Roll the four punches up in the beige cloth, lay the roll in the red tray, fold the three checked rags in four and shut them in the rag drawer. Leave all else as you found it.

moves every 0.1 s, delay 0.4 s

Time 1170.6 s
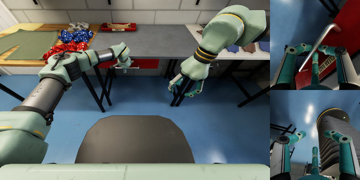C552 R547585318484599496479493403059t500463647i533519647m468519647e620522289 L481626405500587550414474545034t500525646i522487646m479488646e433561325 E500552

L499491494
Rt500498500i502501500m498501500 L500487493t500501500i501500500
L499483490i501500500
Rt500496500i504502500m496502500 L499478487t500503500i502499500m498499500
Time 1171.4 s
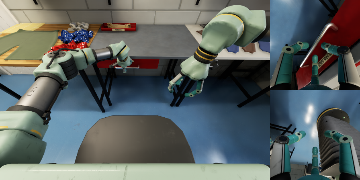C552 R547585318484599496479493403062t500461647i534519647m466520647e620522290 L481621402501586551414475545041t500529647i525486647m475486647e429558325 E500552

Rt500497500 L492476478
Rt500496500i504503500m496503500 L491478478t500506500i505497500m495497500
Rm497502500 L490479478t500504500
Rt500496500i503502500m496502500 L490480478t500505500i504497500m495497500
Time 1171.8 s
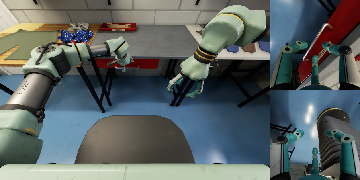C552 R547585318484599496479493403071t500456647i538521647m463522646e620522290 L480613397501586551414475545049t500533647i528484647m472484647e423552324 E500552

L489481478499501500500i503498500
Rt500497500i503502500m497502500 L488482478t500505500i504497500m495498500
Rt500498500 L487483478499502500500
Rt500497500i503502500m497502500 L486483478498502501500t500505500i505497500m496498500
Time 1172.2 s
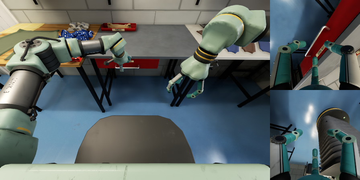C552 R547585318484599496479493403080t500452647i542524647m459524646e620522290 L478606390501586551414475545061t500539647i533481647m467481647e417546322 E500552

L486483479498503501500m497498500
Rt500496500i503502500m497502500 L485483479498504502500t500505500i505497500m496497500
L484483479498505502500
Rt500497500i503502500m497502500 L483484478497505502500t500505500i505498500m495497500
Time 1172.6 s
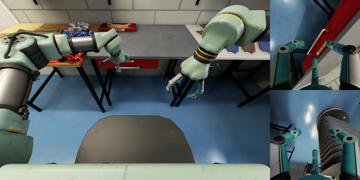C552 R547585318484599496479493403086t500449647i544526647m456526647e620522290 L474600383502587550415475546071t500544647i537478647m462479647e410542319 E500552

Rt500498500 L482484478496506503500
Rt500497500i503502499m496502500 L481484478496506503500t500505500i505498500m495497500
L480484479496507503500i503498500
Rt500496500i504502500m497502500 L479485479495508503500t500505500i504497500m496497500
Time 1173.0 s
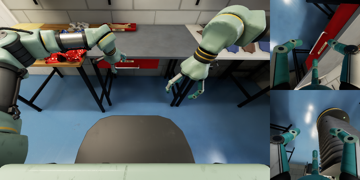C552 R547585318484599496479493403093t500445647i547527647m453527647e620522290 L469595376502588548418474551081t500549647i542475647m458476647e404538316 E500552

Ri503501500m498501500 L478486479495508503500m497498500
Rt500497500i503502500m497501500 L477487479495509504500t500505500i505497500m495498500
Rt500498500i502501500 L476487478495509504500
Rt500497500i503502500m497502500 L476487478494510504500t500505500i505497500m495498500
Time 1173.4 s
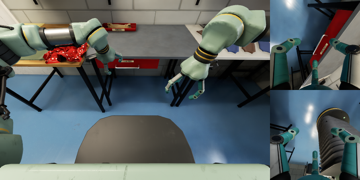C552 R548584318484599496480493402100t500442647i550529646m449529647e621521291 L463590369502590544422474557091t500554647i547473647m453473647e398533311 E500552

L475488479494511504500m497498500
Rt500497500i503502500m497502500 L474489479494511505500t500505500i504498500m496497500e483488482
L473490479494512505500
Rt500497500i503502500m497502500 L473490478493512505500t500505500i504498500m496497500
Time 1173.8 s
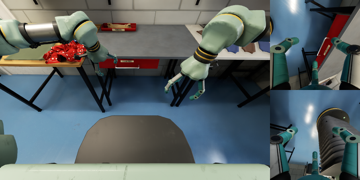C552 R548584319484599496480493402107t500438647i553531647m447531647e621521291 L456586362502592539429474566102t500559647i551470647m449471647e392530305 E500552

Ri502501500 L472490478493512505500
Rt500498500 L476492482494510505500
hold
L493497495
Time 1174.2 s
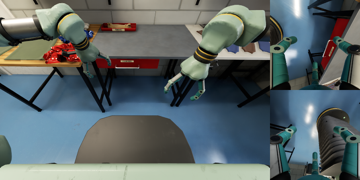C552 R549584319484599496480493402114t500435647i556533647m444533647e622521292 L449583355502595532439475576112t500564647i555468647m445468647e387526298 E500552

hold
hold
hold
hold
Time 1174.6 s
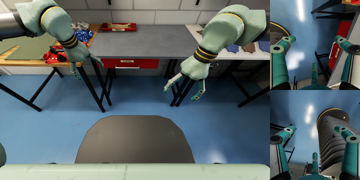C552 R549584319484599496480493402117t500433647i558533647m442534647e623521292 L442580350501596527449478583117t500567647i557467647m443466647e383524294 E500552

hold
hold
hold
hold
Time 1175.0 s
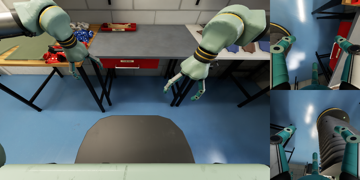C552 R549584319484599496480493402118t500433647i558533647m442534647e622521292 L441580350500597526449478583117t500567647i557467647m443466647e383524294 E500552

hold
hold
hold
hold
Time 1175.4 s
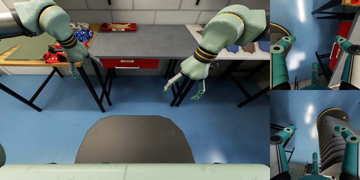C552 R549584319484599496480493402118t500433647i558533647m442534647e622521292 L441580350500597526449478583117t500567647i557467647m443466647e383524294 E500552

done
